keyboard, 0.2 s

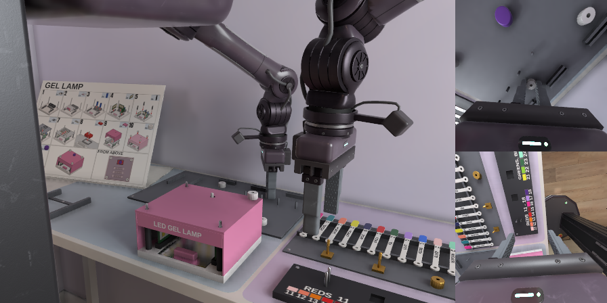R 136 232 508, 0 100 0, -55 0 -84, 70. L 112 361 923, 0 100 0, 0 0 100, 19. Base. Camera 375, 0 27 96, 100 -1 0

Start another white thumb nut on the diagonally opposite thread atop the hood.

L> r7 x19
